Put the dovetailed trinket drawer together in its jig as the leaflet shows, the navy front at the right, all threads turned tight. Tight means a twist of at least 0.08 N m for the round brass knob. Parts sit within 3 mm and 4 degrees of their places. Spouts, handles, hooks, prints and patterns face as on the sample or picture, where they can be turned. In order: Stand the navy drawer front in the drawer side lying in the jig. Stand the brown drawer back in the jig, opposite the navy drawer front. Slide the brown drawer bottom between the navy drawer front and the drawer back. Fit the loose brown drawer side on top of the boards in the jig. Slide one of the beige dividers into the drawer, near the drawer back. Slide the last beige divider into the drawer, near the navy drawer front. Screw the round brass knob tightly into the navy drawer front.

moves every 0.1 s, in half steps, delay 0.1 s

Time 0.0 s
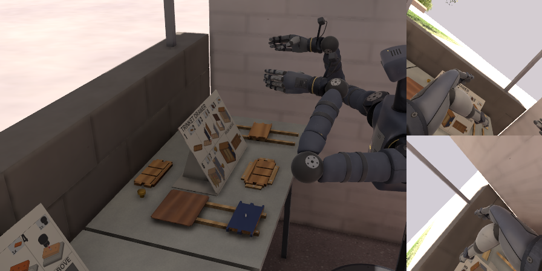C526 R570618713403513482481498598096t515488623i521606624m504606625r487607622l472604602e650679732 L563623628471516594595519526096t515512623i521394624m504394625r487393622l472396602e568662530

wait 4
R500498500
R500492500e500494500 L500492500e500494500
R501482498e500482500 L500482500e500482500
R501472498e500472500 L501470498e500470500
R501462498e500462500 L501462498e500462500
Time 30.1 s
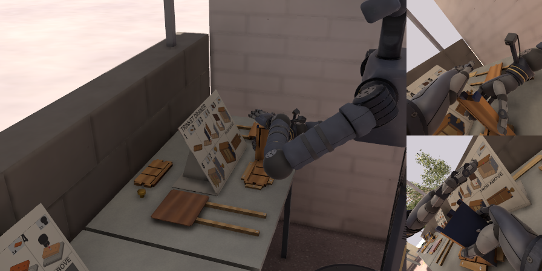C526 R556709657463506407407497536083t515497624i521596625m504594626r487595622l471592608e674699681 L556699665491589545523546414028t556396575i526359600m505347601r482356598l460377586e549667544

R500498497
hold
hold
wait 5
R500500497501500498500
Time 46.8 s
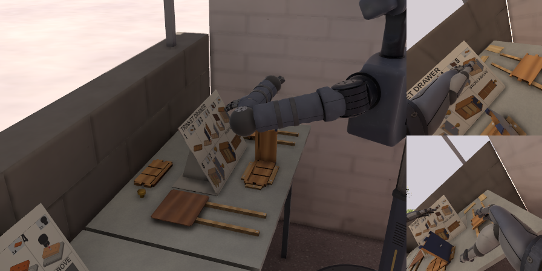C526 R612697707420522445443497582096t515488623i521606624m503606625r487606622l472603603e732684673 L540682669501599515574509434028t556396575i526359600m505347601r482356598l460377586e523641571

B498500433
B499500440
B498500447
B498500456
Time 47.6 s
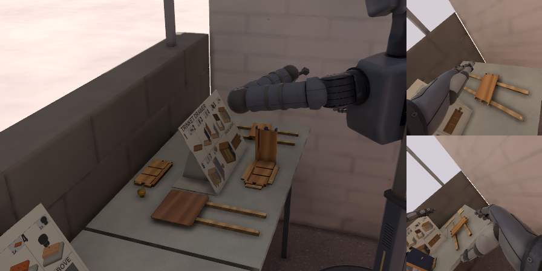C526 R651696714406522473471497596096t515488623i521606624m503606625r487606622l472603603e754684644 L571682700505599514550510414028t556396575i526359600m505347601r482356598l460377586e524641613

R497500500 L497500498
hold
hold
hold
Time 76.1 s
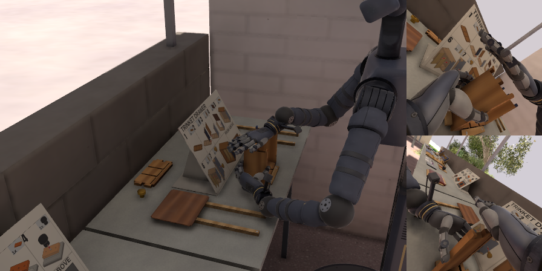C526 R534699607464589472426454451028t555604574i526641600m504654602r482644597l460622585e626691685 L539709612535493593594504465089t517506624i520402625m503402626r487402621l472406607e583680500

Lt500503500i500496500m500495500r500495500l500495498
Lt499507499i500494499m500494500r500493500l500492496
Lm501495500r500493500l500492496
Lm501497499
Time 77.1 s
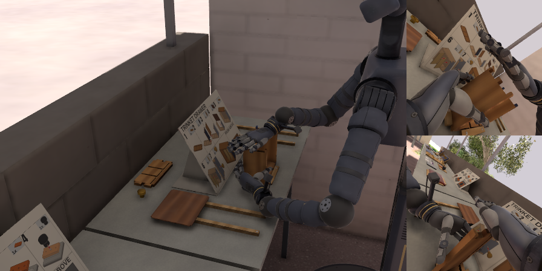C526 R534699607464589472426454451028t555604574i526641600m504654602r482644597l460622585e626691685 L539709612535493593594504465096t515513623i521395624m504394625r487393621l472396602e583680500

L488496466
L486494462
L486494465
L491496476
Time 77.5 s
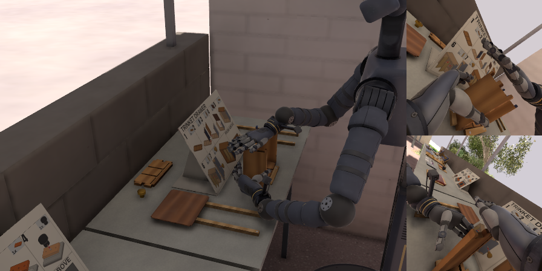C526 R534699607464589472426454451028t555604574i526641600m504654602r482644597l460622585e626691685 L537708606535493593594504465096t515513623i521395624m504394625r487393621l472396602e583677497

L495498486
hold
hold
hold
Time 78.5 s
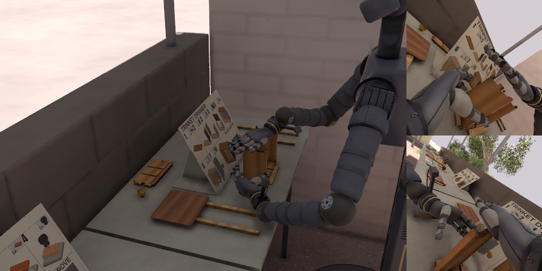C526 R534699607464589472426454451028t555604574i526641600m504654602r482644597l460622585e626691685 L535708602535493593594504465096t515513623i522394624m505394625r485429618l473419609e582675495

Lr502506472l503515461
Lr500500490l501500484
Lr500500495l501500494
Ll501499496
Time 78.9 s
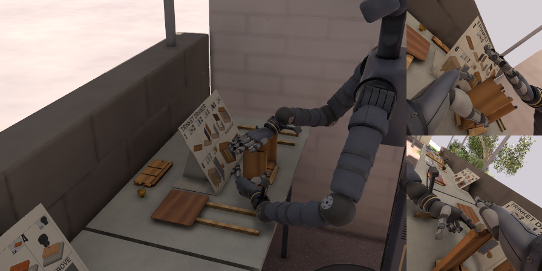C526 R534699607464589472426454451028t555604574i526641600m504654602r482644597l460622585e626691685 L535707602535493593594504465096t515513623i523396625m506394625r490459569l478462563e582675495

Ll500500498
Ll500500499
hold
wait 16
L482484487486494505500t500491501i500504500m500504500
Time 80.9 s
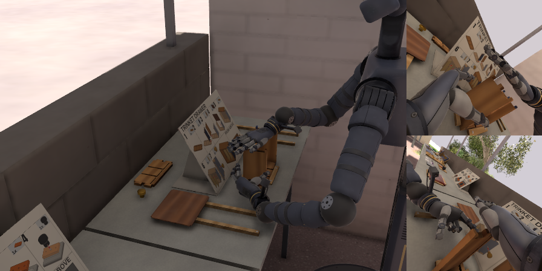C526 R534699607464589472426454451028t555604574i526641600m504654602r482644597l460622585e626691685 L535708602535493593594504465096t515513623i523396625m506394625r490460566l479461560e582675495

L463468472474488508500t500490501i500510500m500512500
L457464468468486509500t500491501
L457464470468484509500t500495500i501502499m500505500
L456464472470484510500t500497500i501496499
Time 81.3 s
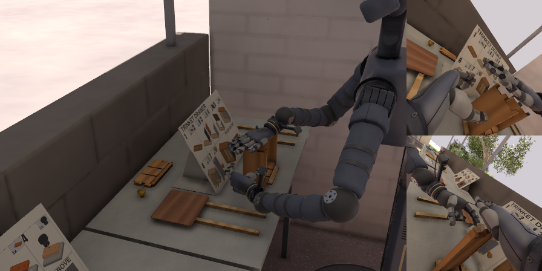C526 R534699607464589472426454451028t555604574i526641600m504654602r482644597l460622585e626691685 L526701596525516595597504474082t515502624i523406625m506405625r490460566l479461560e581664487

L458464473468486509500i501500500m500501500
L458464473468486509500i500502500
L458464473470484510500
L458464473470484510500
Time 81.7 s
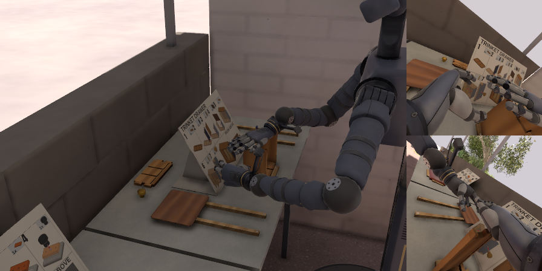C526 R534699607464589472426454451028t555604574i526641600m504654602r482644597l460622585e626691685 L517695590514538592598506483080t515500624i524405625m506405625r490460566l479461560e579655483

L458464473468486509500
L458464473467486510500
L458466473469486512500
L458466473470486510500
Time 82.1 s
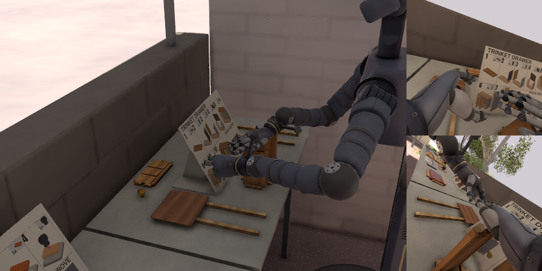C526 R534699607464589472426454451028t555604574i526641600m504654602r482644597l460622585e626691685 L507688584500559581599511492080t515500624i524406625m506405625r490460566l479461560e575643480

L458466473468484509500
L458468476468484509500
L457470478468486509500
L452478481467490508500
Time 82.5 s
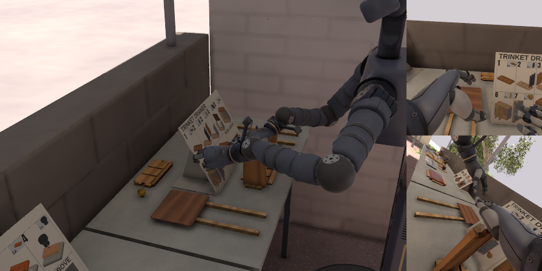C526 R534699607464589472426454451028t555604574i526641600m504654602r482644597l460622585e626691685 L497681578487576564599517501080t515500624i524406625m506406625r490460566l479461560e572637481

L448492483466494505500
L444512491466500499500
L442530497466506495500
L444548505469512492500
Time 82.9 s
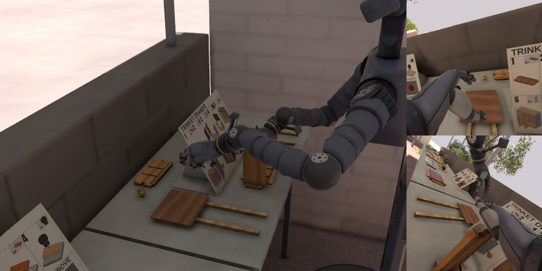C526 R534699607464589472426454451028t555604574i526641600m504654602r482644597l460622585e626691685 L485682574484590542598518498080t515500624i524406625m506406625r490460566l479461560e565639486

L444560511471516488500e450516557
L446566512472518487500
L448568513474518485500
L449570514474518485500
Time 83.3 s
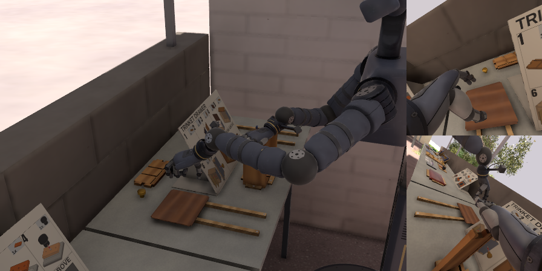C526 R534699607464589472426454451028t555604574i526641600m504654602r482644597l460622585e626691685 L473696575498598522598506483080t515500624i524406625m506406625r490460566l479461560e554643499

L448568516474520485500
L449570514474520485500
L450568513475518486500
L466548509482512491500
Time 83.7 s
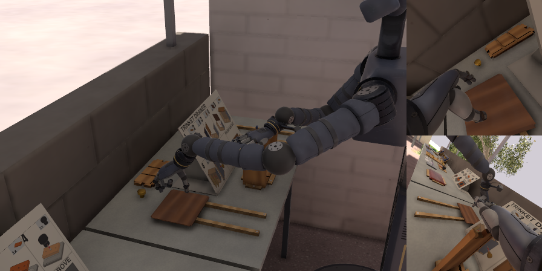C526 R534699607464589473426455451028t555604574i526641600m504654602r482644597l460622585e626691685 L462712578512599502594489468080t515500624i524406625m506406625r490460566l479461560e544648519

L482524504490506497500
L492510497
hold
L500500497500500500500
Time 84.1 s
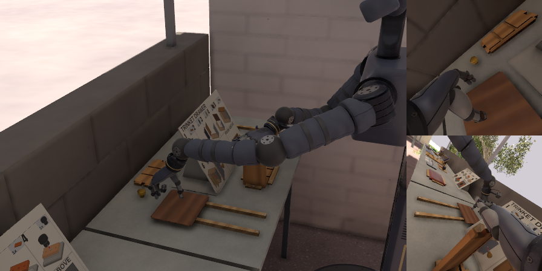C526 R534699607464589472426454451028t555604574i526641600m504654602r482644597l460622585e626691685 L459717579515599495592484465080t515500624i524406625m506406625r490460566l479461560e541649532

hold
hold
L500518503
L502536501
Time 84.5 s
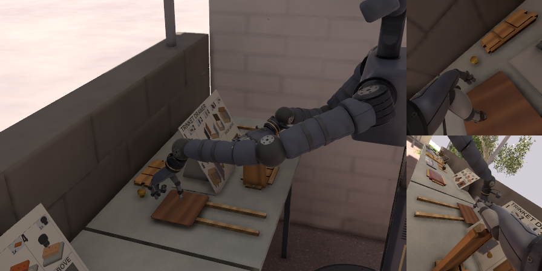C526 R534699607464589472426454451028t555604574i526641600m504654602r482644597l460622585e626691685 L458717579515599495592484465080t515500624i524406625m506406625r490460566l479461560e541649533

L504536501
L508526496
L520512493
L536502485
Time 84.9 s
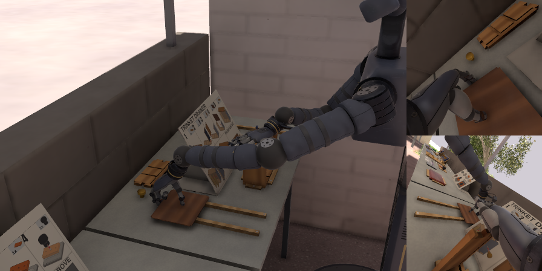C526 R534699607464589472426455451028t555604574i526641600m504654602r482644597l460622585e626691685 L460724578515599495592484465080t515500624i524406625m506405625r490460566l479461560e542652534

L557500478e520494423
L572500471e526490412
L580500470e531490416
L579500471
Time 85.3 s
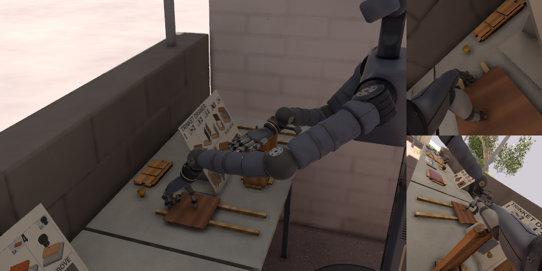C526 R534699607464589472426455451028t555604574i526641600m504654602r482644597l460622585e626691685 L473725573515599494592484465080t515500624i524405625m506405625r490460566l479461560e546652519

L578500473
L576500475
L561500478
L542500484
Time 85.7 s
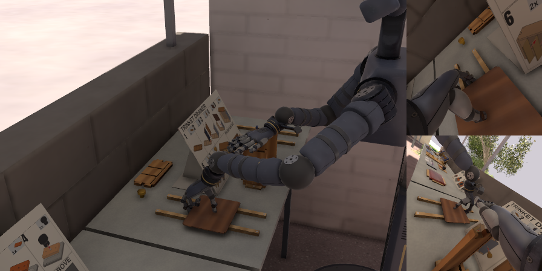C526 R534699607464589472426454451028t555604574i526641600m504654602r482644597l460622585e626691685 L490724567515599495592484465080t515500624i524405625m506405625r490460566l479461560e554650503

L520500493
L506500499
hold
hold
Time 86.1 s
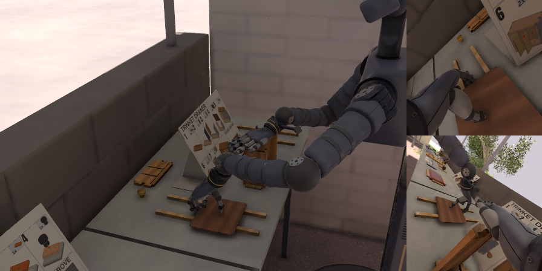C526 R534699607464589472426455451028t555604574i526641600m504654602r482644597l460622585e626691685 L494724565515599495592484465080t515500624i524405625m506405625r490460566l479461560e557649499

L530500490
L560500480
L571500475
L571498475
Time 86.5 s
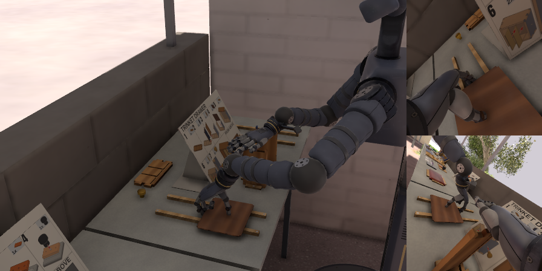C526 R534699607464589472426455451028t555604574i526641600m504654602r482644597l460622585e626691685 L502725563515599495592484465080t515500624i524405625m506405625r490460566l479461560e560647494

L570500477
L568502479
L568500479
L567500478
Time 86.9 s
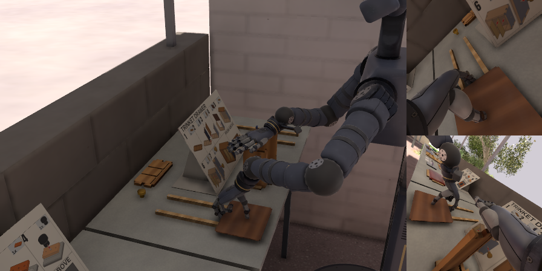C526 R534699607464589472426454451028t555604574i526641600m504654602r482644597l460622585e626691685 L517725557515599495592484465080t515500624i524405625m506405625r490460566l479461560e567643486

L553500482
L534500488
L516500495
hold
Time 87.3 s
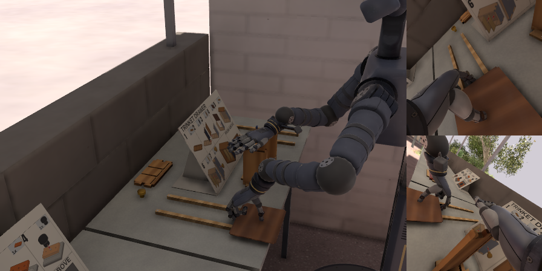C526 R534699607464589472426454451028t555604574i526641600m504654602r482644597l460622585e626691685 L527724554515599495592484465080t515500624i524405625m506405625r490460566l479461560e573639481

hold
L500500500
L500496500t500494500i500504500m500504500
L496476502t500486500i500512500m500512500
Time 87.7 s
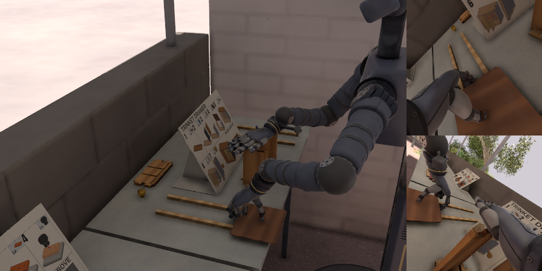C526 R534699607464589472426454451028t555604574i526641600m504654602r482644597l460622585e626691685 L528724554515599495592484465080t515500624i524406625m506406625r490460566l479461560e573639480

L493458502502502501500t500486500i500512500m500512500
L500462497513506502500t500488500i500512500m500512500
L510476490526510505500t500489500i500512500m500512500
L517486488532512504500t500490500i500512500m500512500
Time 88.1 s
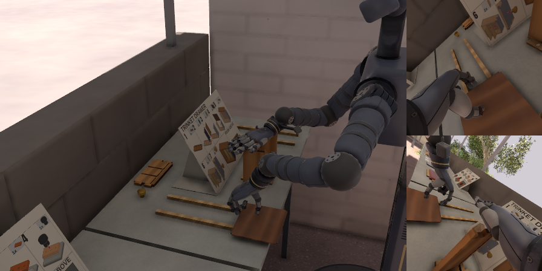C526 R534699607464589472426454451028t555604574i526641600m504654602r482644597l460622585e626691685 L527717554514599501591488461050t515485624i524420625m506419625r490460566l479461560e575635478

L520490487534514505500t500491500i500511500m500511500
L518492489534514505500t500498500i500505500m500505500
L518492489532514507500t500498500i500503500m500504500
L521494486533512510500t500501500m500501500
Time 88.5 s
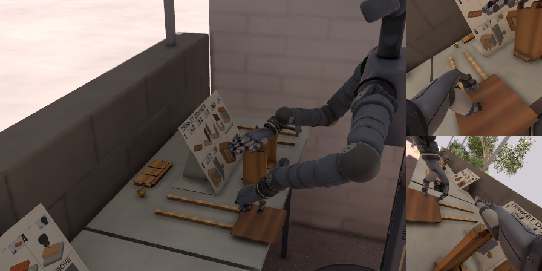C526 R534699607464589472426454451028t555604574i526641600m504654602r482644597l460622585e626691685 L531715552511596524587503450030t515476624i524431625m506431625r490460566l479461560e583625473

L527496480533510510500t500495499i499504499m500503499r500500499l500499499
L537496478531508516500t500498500i500501500m501500500r499500500
L542498474529504522500t500494499i500503499m500504499r500500499
L544502471524498528500t501486497i499507499m500507498r500500497l500500498
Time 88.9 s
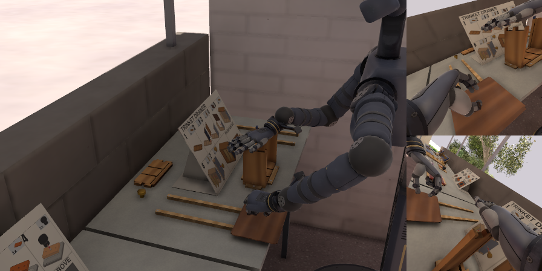C526 R534699607464589472426454451028t555604574i526641600m504654602r482644597l460622585e626691685 L538714548504589546582524447025t515474624i523434625m506433625r490460566l478461559e588620471

L551506468520496530500t500500501i500499500m500499500r500500501l500500501
L552508467519494532500r500500501
L554508468517492530500t499508502
L554508468517492530500
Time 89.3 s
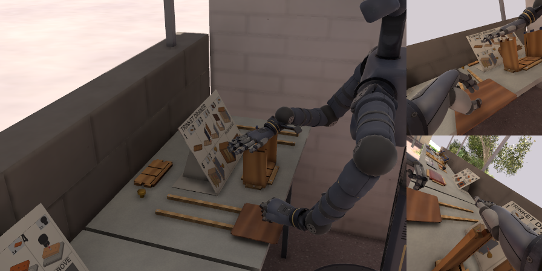C526 R534699607464589472426454451028t555604574i526641600m504654602r482644597l460622585e626691685 L548715541482579559575549456023t515471624i523434625m506433625r490460566l478461560e590619470

L554510468516492532500
L554510468516492532500
L554510468516492532500
L553510470516492532500
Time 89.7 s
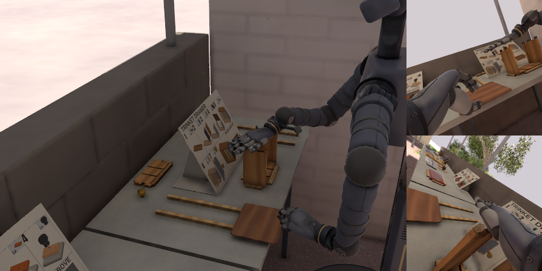C526 R534699607464589472426454451028t555604574i526641600m504654602r482644597l460622585e626691685 L559716533460565565563571468026t515474625i524433625m506433625r490460566l478461560e586627472

L553510470517492530500
L553508470517492530500e501580518
L552508471517494530500e516576515
L541508478514494525500e519558512
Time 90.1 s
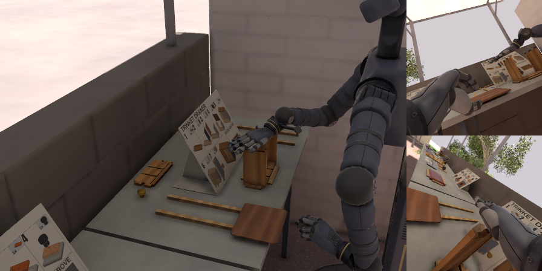C526 R534699607464589472426455451028t555604574i526641600m504654602r482644597l460622585e626691685 L570717526443545569546587481026t515474625i524433625m506433625r490460566l478461560e584643476

L528506486510496517500e526542505
L523506490509496514500e544528495
L524506488508496513500e561522488
L523506490508496516500e571522488
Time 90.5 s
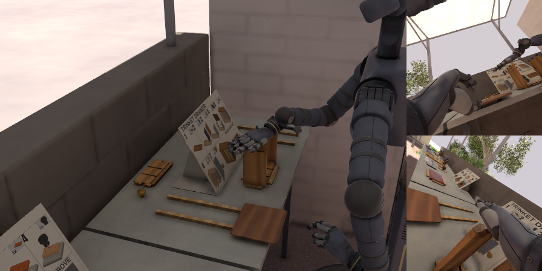C526 R534699607464589472426454451028t555604574i526641600m504654602r482644597l460622585e626691685 L577718522435531570534594490026t515474625i524433625m506433625r490460566l478461560e591654476

L524506488508496516500e582524491
L522506487508496516500e588524496
L521506486507496518500e589528504
L505514496508494523500e582546521
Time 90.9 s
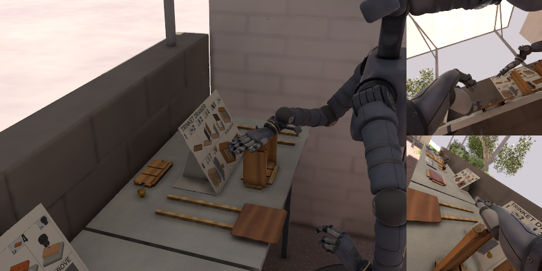C526 R534699607464589472426454451028t555604574i526641600m504654602r482644597l460622585e626691685 L582719519430518569522598497026t515474625i524433625m506433625r490460566l478461560e608659475

L484522515510496527500e570566540
L454524538506500522500e548566546
L429522555502502514500e514556541
L417520561498504509500
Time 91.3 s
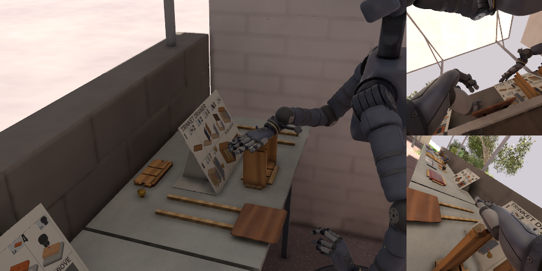C526 R535699607464589472426454451028t555604574i526641600m504654602r482644597l460622585e626691685 L576723524428502569505600502026t515474625i524433625m506433625r490460566l478461560e624671482

L418520559495504506500
L442514544496502505500
L469508524499502502500
L489502512
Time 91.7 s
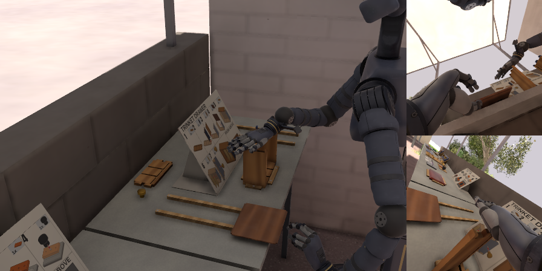C526 R534699607464589472426455451028t555604574i526641600m504654602r482644597l460622585e626691685 L561727536429500571500600500026t515474625i524433625m506433625r490460566l478461560e618680489

L498500503
hold
hold
L490500510
L479500522
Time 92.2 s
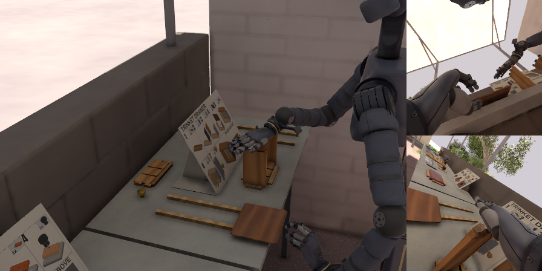C526 R534699607464589472426454451028t555604574i526641600m504654602r482644597l460622585e626691685 L560727536430500571500600500026t515474625i524433625m506433625r490460566l478461560e618681490

L476498525
L478498523
L479500522
L481500518
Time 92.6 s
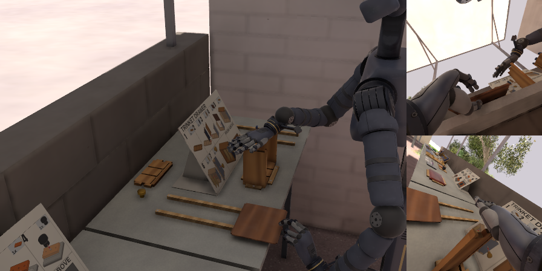C526 R534699607464589472426454451028t555604574i526641600m504654602r482644597l460622585e626691685 L555727541430500571500600500026t515474625i524433625m506433625r490460566l478461560e616682491

L489500512
hold
hold
hold
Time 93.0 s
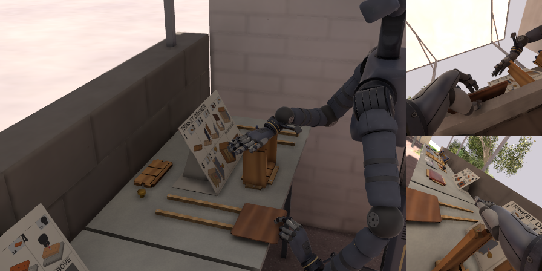C526 R534699607464589472426454451028t555604574i526641600m504654602r482644597l460622585e626691685 L552727544430500571500600500026t515474625i524433625m506433625r490460566l478461560e615683492

Lt500494500i500504500m500504500
hold
Lt500494500i500504500m500504500
Lt500495500i500504500m500504500
Lt500495500i500504500m500504500
